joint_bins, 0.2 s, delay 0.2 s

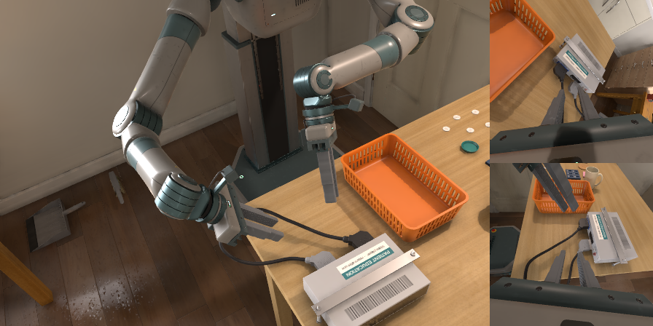R joints 45 53 -27 74 -83 89 -68, 662 -425 126, 17 63 -75, 97 -26 0, 30. L joints 74 -12 -81 76 -140 80 133, 674 -274 148, 55 -23 -80, 56 -60 56, 33. Torso joints 715. Camera 1153 -653 914, -65 25 -72, 49 86 -14

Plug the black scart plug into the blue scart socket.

128 128 128 128 128 128 128 60 128 128 128 128 128 128 128 66 128
